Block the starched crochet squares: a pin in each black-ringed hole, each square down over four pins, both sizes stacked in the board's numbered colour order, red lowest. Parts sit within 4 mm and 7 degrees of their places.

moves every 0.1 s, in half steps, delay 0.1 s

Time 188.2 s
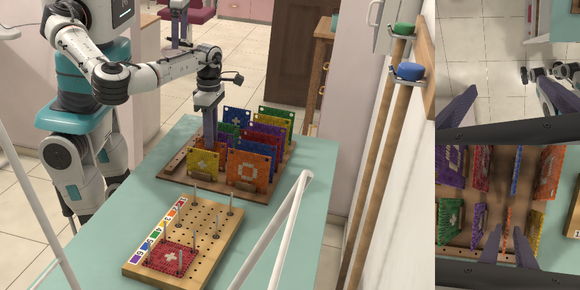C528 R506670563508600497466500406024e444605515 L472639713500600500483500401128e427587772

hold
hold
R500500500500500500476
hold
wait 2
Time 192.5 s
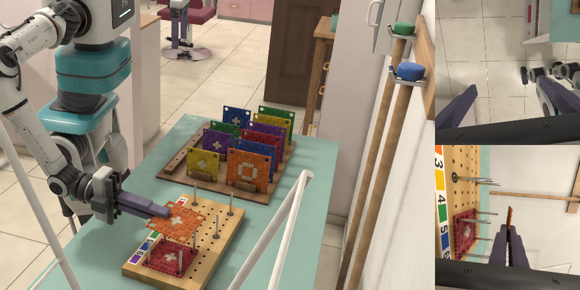C528 R481663463594504467502400495005e388592499 L472639713500600500483500401128e427587772

R490520485489490495500
hold
R500502498498500500500
hold
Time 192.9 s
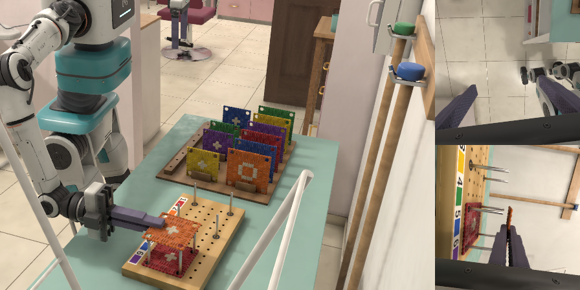C528 R480666462596500472500400499005e392596499 L472639713500600500483500401128e427587772

hold
R500512500
R500526500
R500534500502500504500
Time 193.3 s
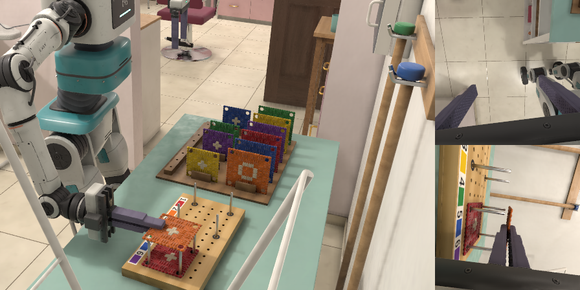C528 R480668461596500471500400500005e394598499 L471639713500600500483500401128e427587772

R502536500503500510500
R502534498506500513500
R500532500506500515500
R500528500506500513500
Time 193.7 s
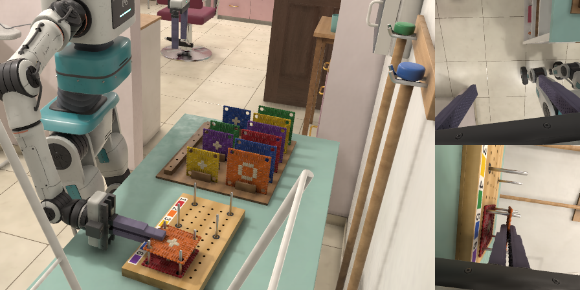C528 R480676461595510472509400496005e395599499 L472639713500600500483500401128e427587772

R500522500505500511510
R500514500503500508509
hold
hold
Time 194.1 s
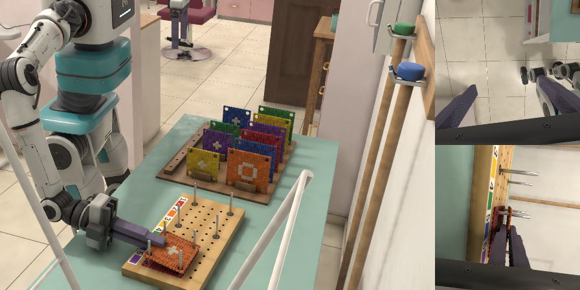C528 R480679461595516472515401494015e395599499 L471639713500600500483500401128e427587772

hold
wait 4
R479498509
R458496517
R448492520
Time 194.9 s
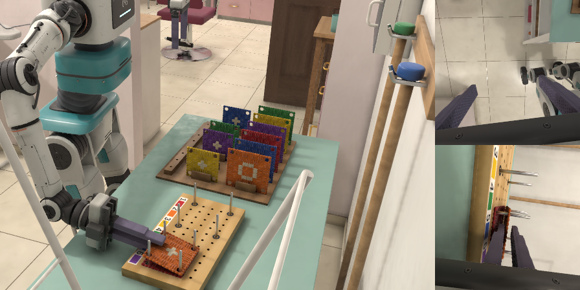C528 R477679463595516472515401494014e392597499 L472639713500600500483500401128e427587772

R452490522504500502500
R466480520513502509500
R484470520520506514510
R495460523524508517500
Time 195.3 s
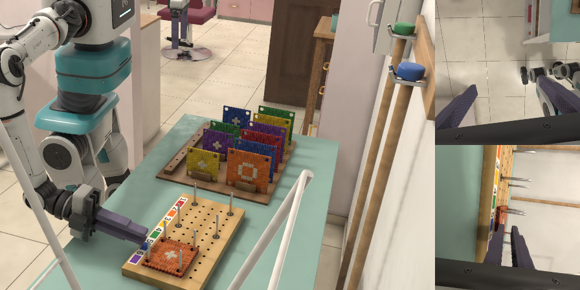C528 R469676466594520472518402490014e386592499 L472639713500600500483500401128e427587772

R500458530528510519500
R504460536530514519500
R511466543528516517500
R516474550526518515500e480464515
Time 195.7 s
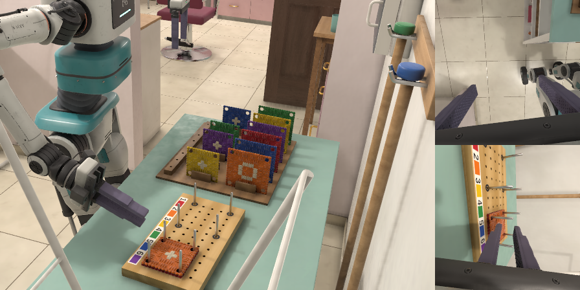C528 R469666474586540469529411465024e368577505 L471639713500600500483500401128e427587772

R518480554524520513500e508462503
R521488556522522512500e524468495
R525494557522524512500e529482491
R527498559522526512500
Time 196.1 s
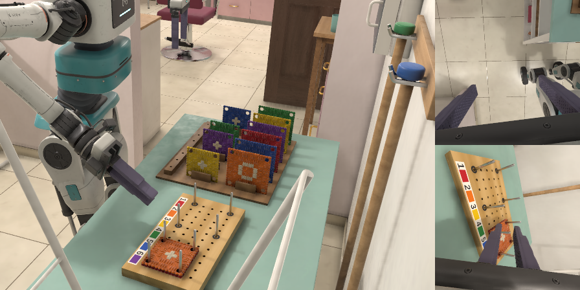C528 R473662484578552465530420448024e370571506 L472639713500600500483500401128e427586772

R525500559522528512500
R523502560524528513500
R521504556526526515500
R520504554526526515500
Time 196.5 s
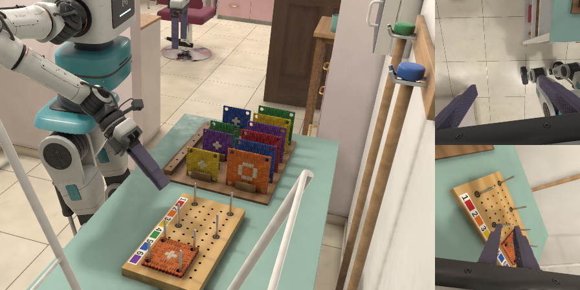C528 R478662497565565460525432431024e378573502 L471639713500600500483500401128e427586772

R520502554526526513500
R522500552526526513500
R522498552526526513500
R522496552526526513500
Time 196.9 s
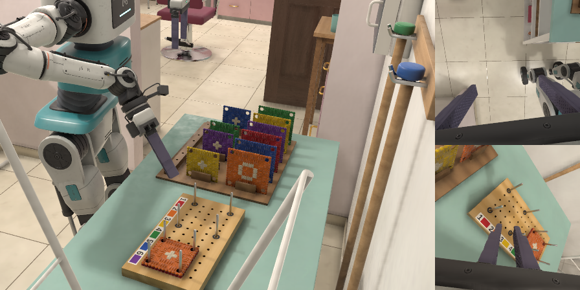C528 R483662509550578463516450415024e387585499 L471639713500600500483500401128e427586772

R522494554524526513500
R522492554524526513500
R525492555524526513500
R527492555524526513500
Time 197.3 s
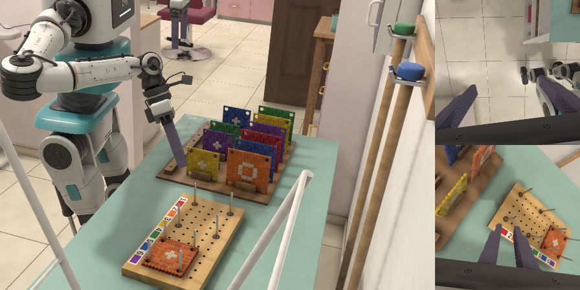C528 R488661521535589471503468405024e401599499 L472639713500600500483500401128e427586772

R527492559524526513500
R525494561522528514500
R528498563522528514500
R528502563524526513500
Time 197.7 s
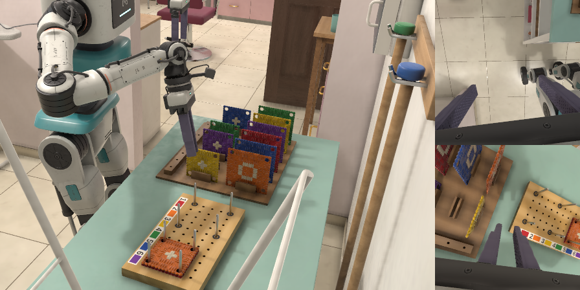C528 R494659535519597483483486402024e424611506 L471639713500600500483500401128e427586772

R525504557522522512500
R520504548517518508500
R514504535513514505500e526500513
R508504519506508503500e515492504
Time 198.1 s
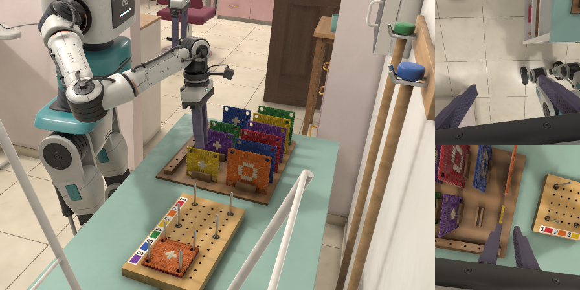C528 R499660546510599494470497405024e432614511 L472639713500600500483500401128e427586772

R503502508
hold
hold
hold
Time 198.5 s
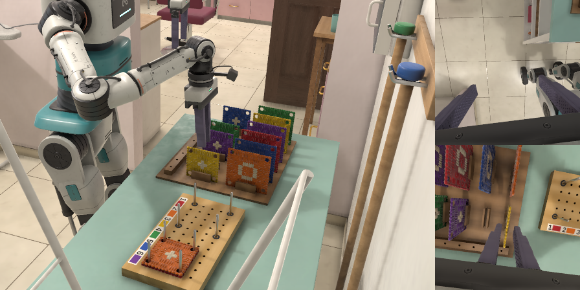C528 R500660549508600497466499406024e434613511 L471639713500600500483500401128e427586772

R500514498
R500530498
R500540500
R500544500
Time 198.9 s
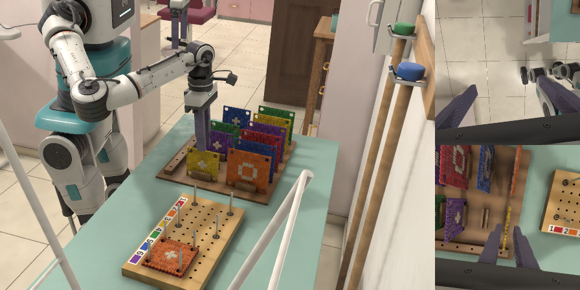C528 R500664548508600497466500406024e433614511 L471639713500600500483500401128e427586772

R500538500
R500528500
R500514500
R500504500
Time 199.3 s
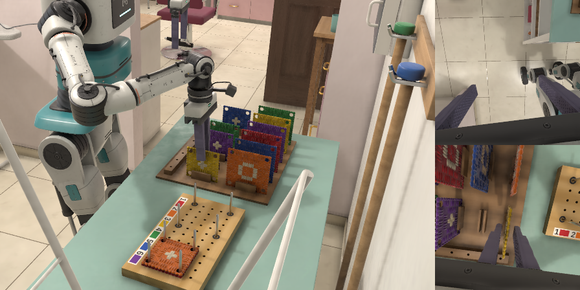C528 R500672548508600497466499406024e432617512 L472639713500600500483500401128e427586772

hold
R500498500502500500476
R500500500
hold
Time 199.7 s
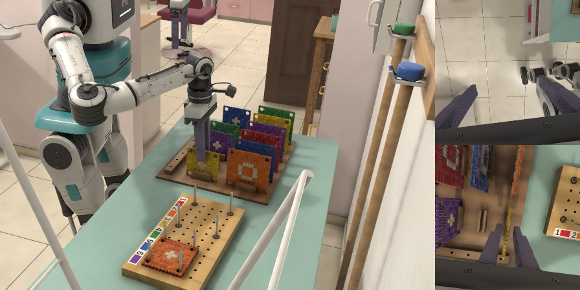C528 R500671548508600497466500406024e431617512 L472639713500600500483500401128e427586772

hold
hold
hold
hold
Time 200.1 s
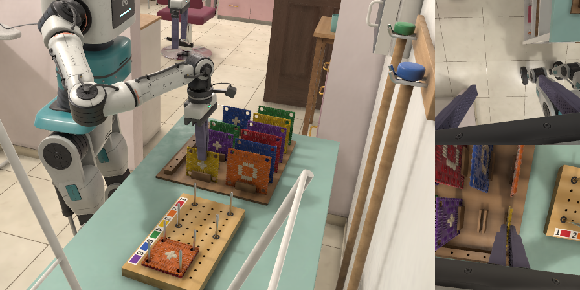C528 R500672548508600497466500406005e431617512 L471639713500600500483500401128e427586772

hold
R500478500
R500456500
R500444498498500500500
R497444494496498498500
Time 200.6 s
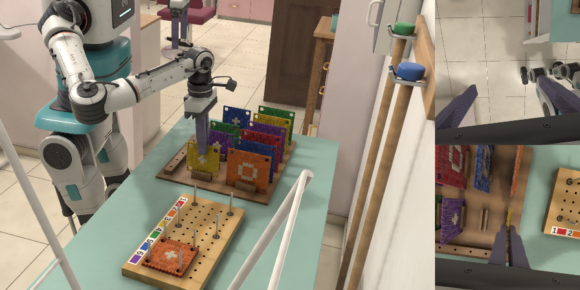C528 R500665548508600497466500406005e432616511 L471639713500600500483500401128e427586772

R494454481489492495500
R488468467483488494500
R487474455477484491500
R486474447473480489500
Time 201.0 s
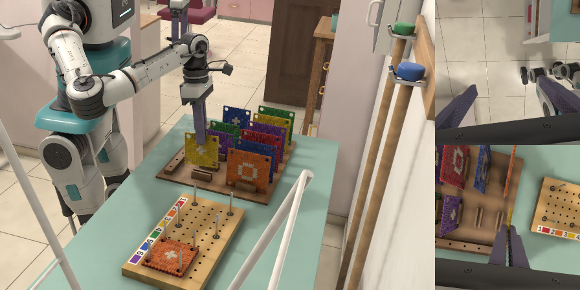C528 R498656543513598488472492404005e432612509 L471639713500600500483500401128e427586772

R483474444471480489500
R485474443471480489500
R485476441473480489500
R485478439473480489500
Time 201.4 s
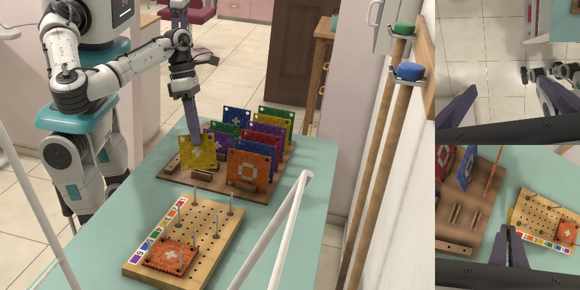C528 R495651531525592470486473405005e424607505 L471639713500600500483500401128e427586772

R487482439473480489500
R489484441471480489500
R489488441470480487500
R491494441472480487500
